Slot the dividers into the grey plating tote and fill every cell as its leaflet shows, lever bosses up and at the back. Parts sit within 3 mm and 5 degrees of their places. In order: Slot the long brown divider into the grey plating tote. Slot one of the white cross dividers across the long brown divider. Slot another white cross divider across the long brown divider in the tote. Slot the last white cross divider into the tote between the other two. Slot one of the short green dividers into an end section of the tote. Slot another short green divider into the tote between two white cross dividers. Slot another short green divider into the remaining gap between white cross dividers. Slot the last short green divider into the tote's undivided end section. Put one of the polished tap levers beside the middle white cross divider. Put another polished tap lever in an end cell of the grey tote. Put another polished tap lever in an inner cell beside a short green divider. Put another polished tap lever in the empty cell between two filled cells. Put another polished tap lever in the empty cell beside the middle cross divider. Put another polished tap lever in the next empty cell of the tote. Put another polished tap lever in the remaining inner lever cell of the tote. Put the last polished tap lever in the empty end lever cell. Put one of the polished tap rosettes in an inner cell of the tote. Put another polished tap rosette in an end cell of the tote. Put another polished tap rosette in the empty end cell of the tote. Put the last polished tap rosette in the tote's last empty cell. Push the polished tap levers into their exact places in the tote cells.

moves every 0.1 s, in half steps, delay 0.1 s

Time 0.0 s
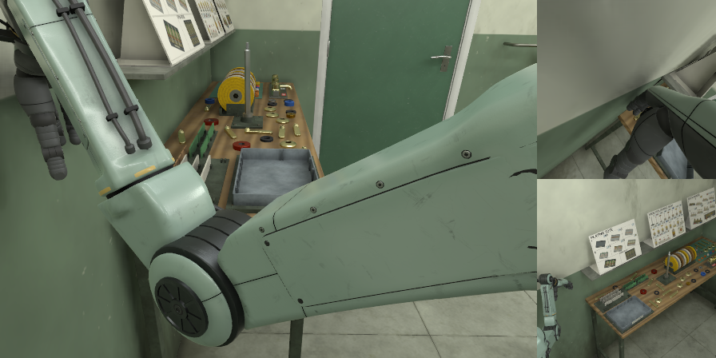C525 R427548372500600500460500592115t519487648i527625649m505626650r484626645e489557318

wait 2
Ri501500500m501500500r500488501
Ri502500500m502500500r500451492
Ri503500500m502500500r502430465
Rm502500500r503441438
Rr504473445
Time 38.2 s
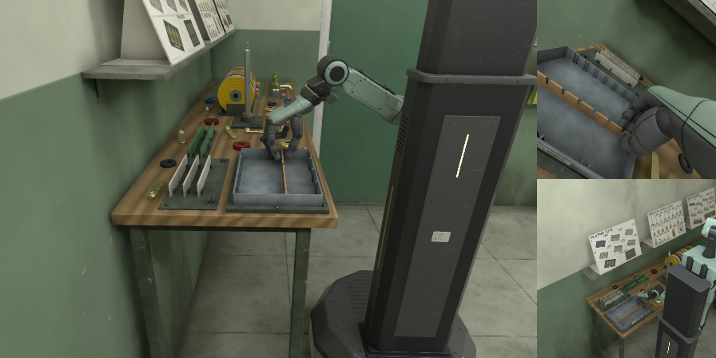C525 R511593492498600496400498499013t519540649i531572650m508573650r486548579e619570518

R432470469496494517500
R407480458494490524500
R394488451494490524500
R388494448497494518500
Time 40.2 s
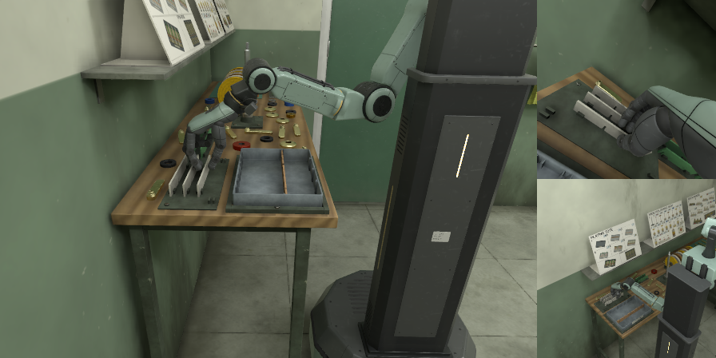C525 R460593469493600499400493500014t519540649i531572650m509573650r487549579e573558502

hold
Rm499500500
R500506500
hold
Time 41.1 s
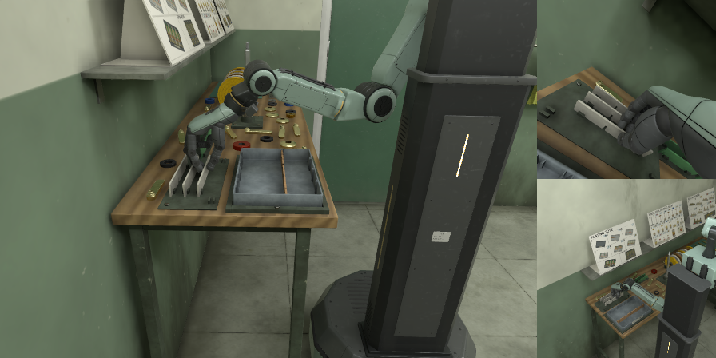C525 R460593469492600499400492500005t519544649i531567650m508568650r487549579e574558502

Rt500501500i499498500
Rt500502499i499497499m500499500
Rt501510496i498494497m500498498r500500499
Rt502518494i498491497m500495497r500500496
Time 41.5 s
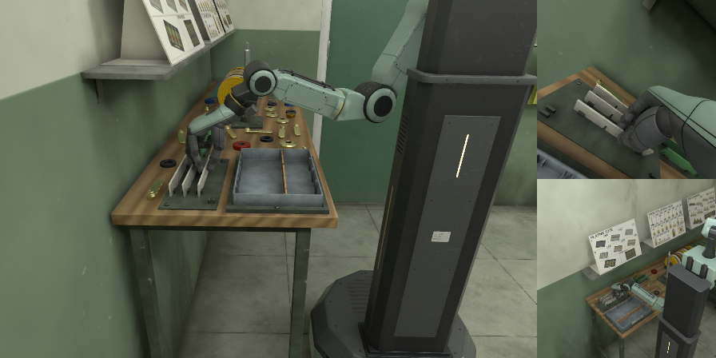C525 R460594469493600500400493500001t519544649i531565651m508565650r487549579e574558502

Rt503522492i497489496m499492496
Rm499492496r500500496
Ri498488495r500500497
Ri498488495r500500497
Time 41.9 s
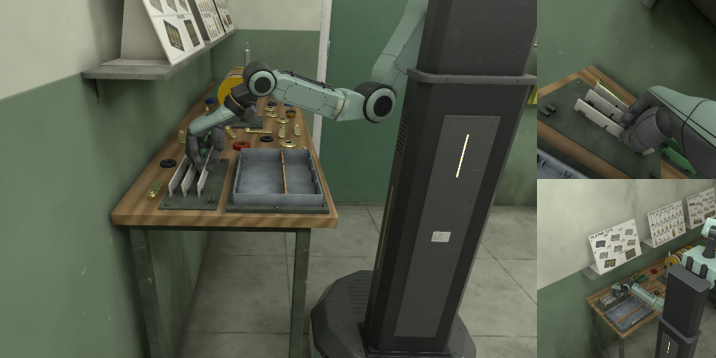C525 R460594469493600499400493500000t519547648i530565651m508565650r487549575e574558502

Rr500501497
hold
R500496500t502520493r500501497
R500478500
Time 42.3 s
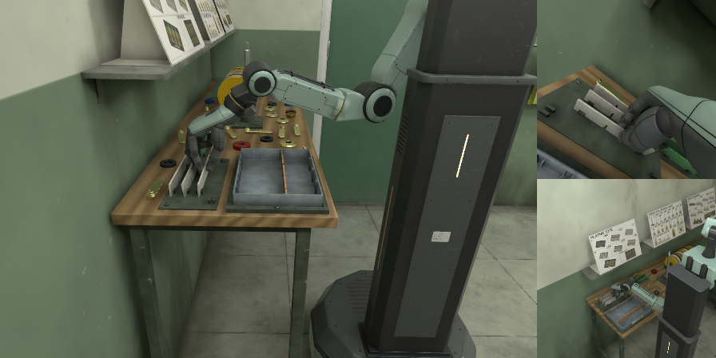C525 R460594469493600499400493500000t519547648i531564650m508565649r487550571e573558502

R504460499501498502500r500501497
R519450492498490507500
R536450483492480512500
R556466474485468520500
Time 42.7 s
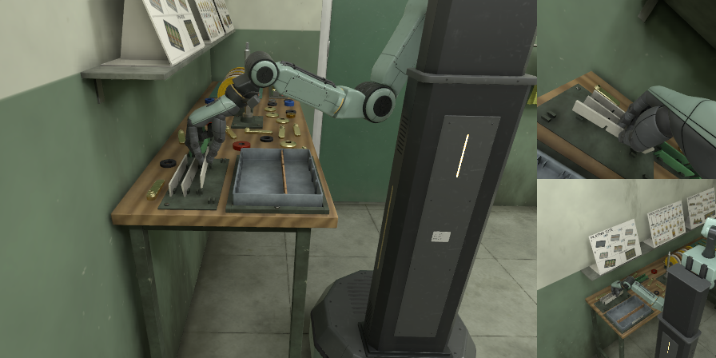C525 R461587468490600499401490497000t519547649i531564650m508565649r487551568e574559502

R572486468482458528500
R578494466480454530500
R578494466482452528500
R571496466487450524500
